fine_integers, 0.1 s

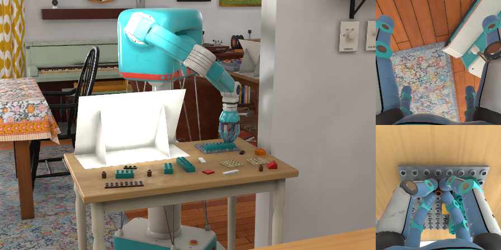R 359 -103 773, -1 -2 -100, -5 -100 2, 10, tips 0 -11 123, 11 0 123, 0 13 123, -13 0 123. L -131 349 477, 7 -3 -100, 97 -22 8, 126, tips 0 73 123, 73 0 123, 0 -73 123, -73 0 123. Base. Camera 1049 -2120 1339, -39 89 -23, 92 40 0
35852,-10263,77309,31236,-709,-123,978,0,-1050,12330,1079,0,12256,0,1268,12329,-1266,0,12287,-13105,34923,47657,24021,19164,548,12610,0,7270,12313,7279,0,12308,0,-7278,12309,-7278,0,12309,0,0,0

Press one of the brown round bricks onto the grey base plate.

35862,-10217,77061,31235,590,-117,0,-100,348,11531,-668,0,11207,-200,-833,11028,680,0,11138,-13106,34900,47666,24026,19169,535,12610,0,7273,12311,7281,0,12308,0,-7280,12308,-7280,0,12308,0,-1,-2
